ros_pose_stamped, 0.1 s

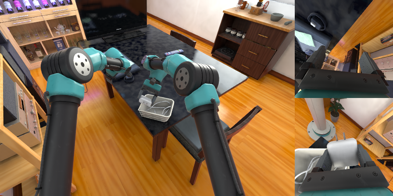R 631 42 150, -68 38 -62, 16 91 39, 68. L 837 257 152, 35 19 -92, -83 52 -21, 94. Camera 51 4 753, 70 4 -71, 5 -100 0
right_pose: {position: {x: 0.6311, y: 0.0424, z: 0.1501}, orientation: {x: 0.003, y: -0.900, z: -0.215, w: 0.380}}
right_gripper: {position: 0.0676}
left_pose: {position: {x: 0.8372, y: 0.2570, z: 0.1517}, orientation: {x: -0.490, y: 0.848, z: -0.006, w: 0.201}}
left_gripper: {position: 0.0938}

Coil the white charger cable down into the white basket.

right_pose: {position: {x: 0.6350, y: 0.0379, z: 0.1505}, orientation: {x: 0.011, y: -0.908, z: -0.214, w: 0.361}}
right_gripper: {position: 0.0618}
left_pose: {position: {x: 0.8376, y: 0.2567, z: 0.1515}, orientation: {x: -0.492, y: 0.847, z: -0.007, w: 0.202}}
